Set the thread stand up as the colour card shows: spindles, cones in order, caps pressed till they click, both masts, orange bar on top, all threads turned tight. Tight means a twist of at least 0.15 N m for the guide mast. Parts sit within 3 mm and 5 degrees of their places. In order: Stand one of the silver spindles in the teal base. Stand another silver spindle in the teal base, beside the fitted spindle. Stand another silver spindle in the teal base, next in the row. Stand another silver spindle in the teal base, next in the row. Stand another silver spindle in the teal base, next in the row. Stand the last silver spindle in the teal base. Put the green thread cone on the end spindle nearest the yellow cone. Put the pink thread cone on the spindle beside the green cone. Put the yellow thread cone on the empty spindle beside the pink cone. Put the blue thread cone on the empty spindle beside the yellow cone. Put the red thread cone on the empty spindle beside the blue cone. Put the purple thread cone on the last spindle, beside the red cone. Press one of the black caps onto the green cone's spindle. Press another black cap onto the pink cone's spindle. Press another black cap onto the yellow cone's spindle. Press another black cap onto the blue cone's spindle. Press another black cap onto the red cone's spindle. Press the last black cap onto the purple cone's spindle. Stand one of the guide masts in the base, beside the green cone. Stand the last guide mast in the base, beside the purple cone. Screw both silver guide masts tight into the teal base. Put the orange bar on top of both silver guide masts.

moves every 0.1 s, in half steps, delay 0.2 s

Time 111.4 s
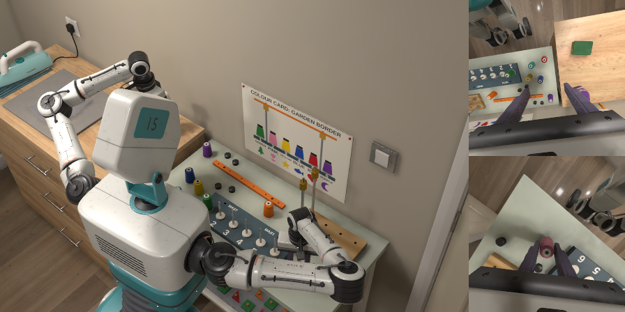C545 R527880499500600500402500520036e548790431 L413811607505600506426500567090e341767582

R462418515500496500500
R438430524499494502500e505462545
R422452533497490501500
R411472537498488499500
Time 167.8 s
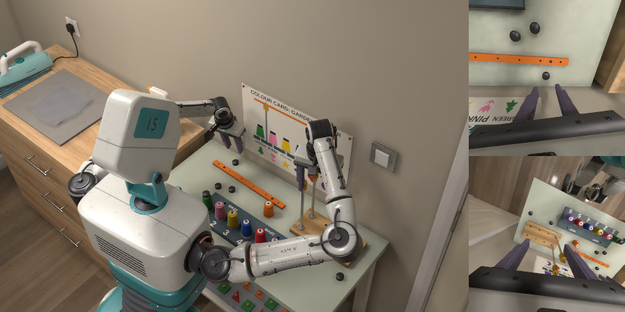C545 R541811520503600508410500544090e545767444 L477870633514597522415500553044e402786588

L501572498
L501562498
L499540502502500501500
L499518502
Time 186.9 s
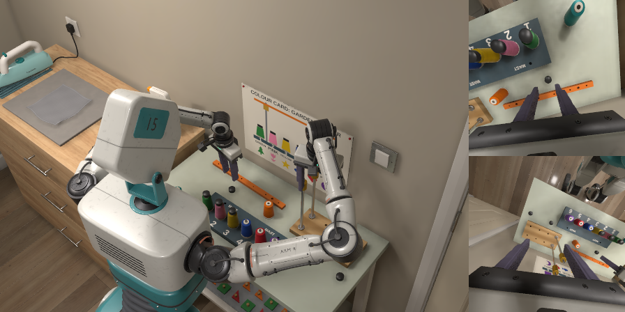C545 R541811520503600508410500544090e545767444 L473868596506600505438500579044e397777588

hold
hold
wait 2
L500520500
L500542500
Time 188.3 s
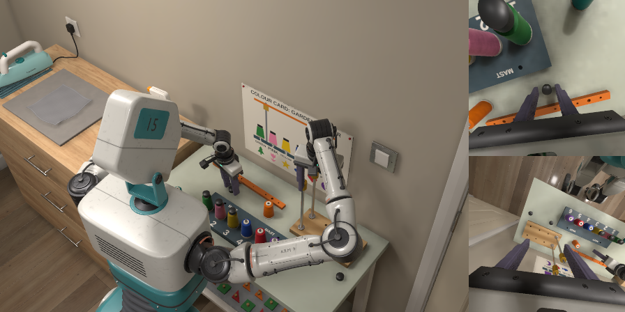C545 R541811520503600508410500544090e545768444 L473889596507600505438500579044e400789588

L499498502500500500460
L500500500500500500460
L500500500
L500500500500500500468
hold
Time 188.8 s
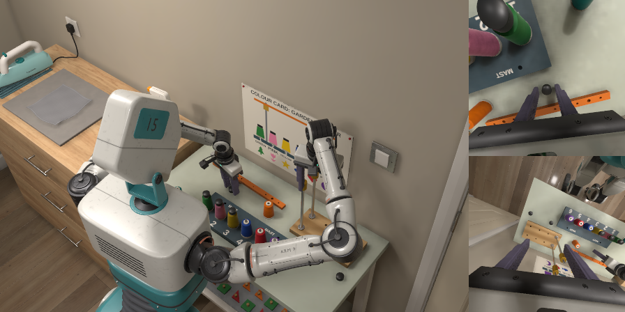C545 R541811520503600508410500544090e545768444 L473888596507600505438500579032e400789588

L500496500
L501482498
L502462496
L505438483
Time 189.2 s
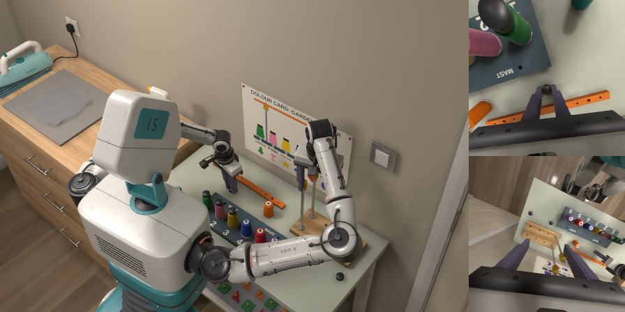C545 R541811520503600508410500544090e545768444 L473888596507600505438500579025e400789588

L509424463e498452495
L513424443e509446489
L518434425
L520448413
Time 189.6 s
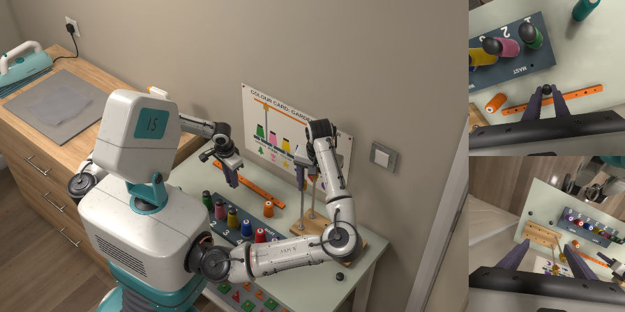C545 R541810520503600508410500544090e545768444 L475873591508600506438500579025e399781588

L522458410
L523464406
L524466404e540472471
L524468404e542468465
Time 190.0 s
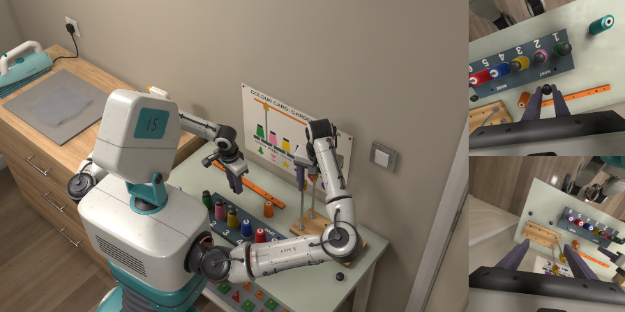C545 R541811520503600508410500544090e545767444 L479862571507600506438500578025e404772584

L524472404
L523484408
L521500418
L511518446
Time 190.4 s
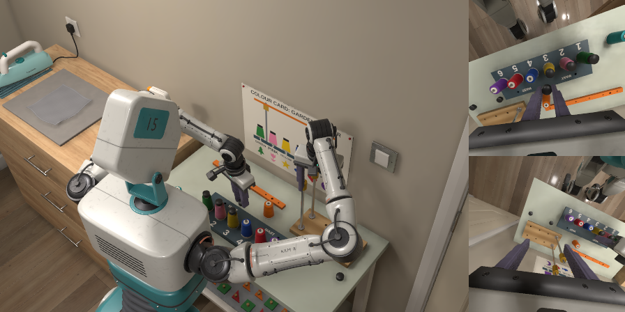C545 R541811520504600508410500544090e545767444 L484856550507600506438500578025e413766577

L506528474
L503520493
L501506498
hold
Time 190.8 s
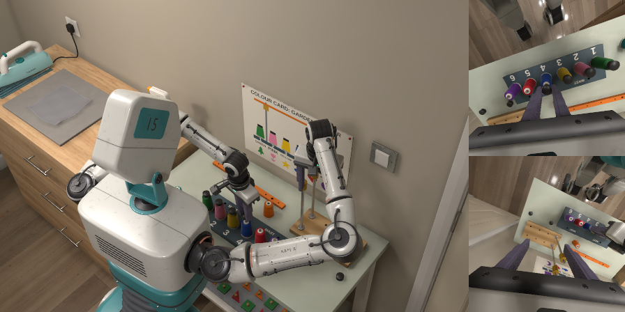C545 R541811520503600508410500544090e545767444 L486860540507600506438500579025e420767572

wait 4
L500502500
L499504502
L499506502
L497506501
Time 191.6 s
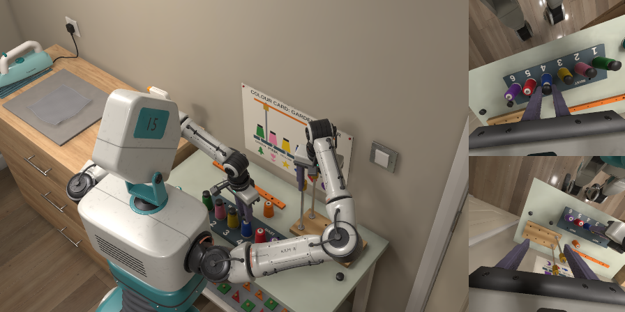C545 R541811520503600508410500544090e545767444 L486860540507600506438500579025e420768572

L498506499
L500506500
L500506500
L500506500
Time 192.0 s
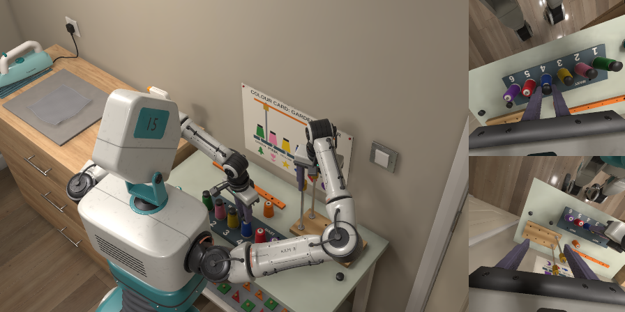C545 R541811520503600508410500544090e545767444 L486861540507600506438500579025e420768572

L500506500
L500506500e502496496
L500506500
L500506500
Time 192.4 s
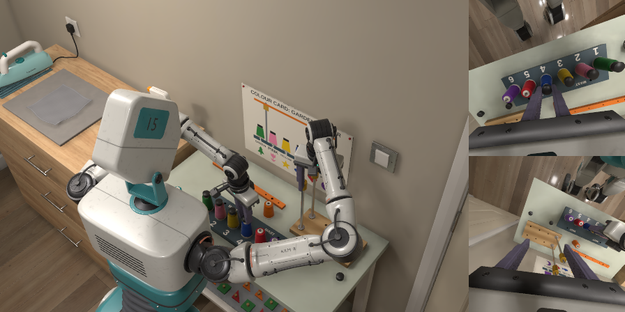C545 R541811520503600508410500544090e545767444 L486863540507600506438500579025e421769572

hold
hold
hold
L500508500
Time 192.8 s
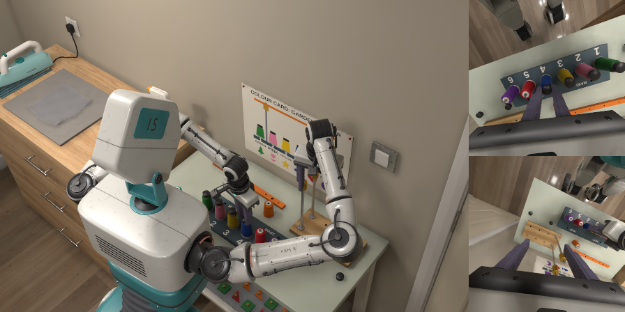C545 R541811520503600508410500544090e545768444 L486864540507600506438500579025e421769572

L500514500
L500518500
L500524500
hold
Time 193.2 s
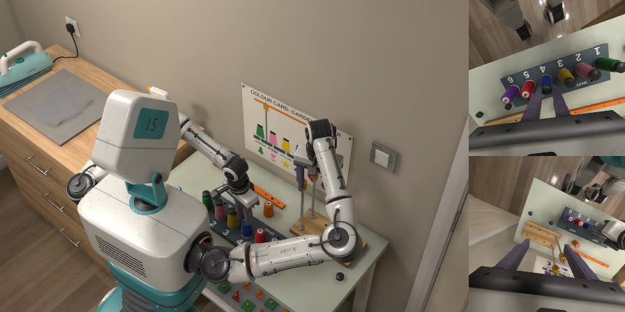C545 R541810520504600508410500544090e545767444 L486864540508600506438500579025e421769572

L497524501
hold
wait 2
L502502501500500500500
hold
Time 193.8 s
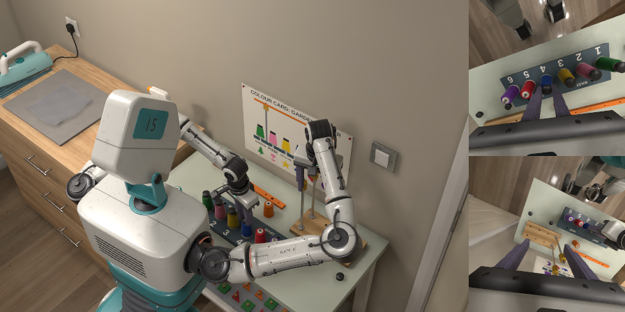C545 R541810520504600508410500544090e545768444 L486864540508600506438500579025e421770572

L502502501
hold
L500500500
hold
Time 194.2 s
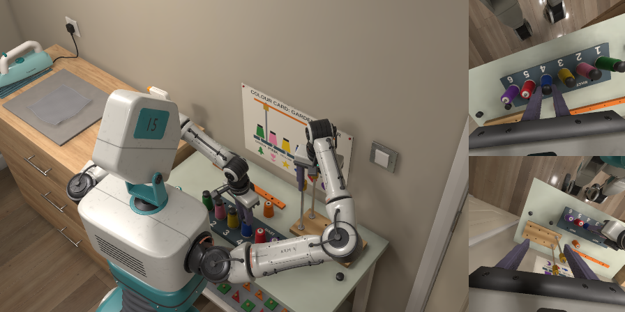C545 R541810520503600508410500544090e545768444 L487864540508600506438500579025e421770572

hold
hold
hold
L500500500500500500511
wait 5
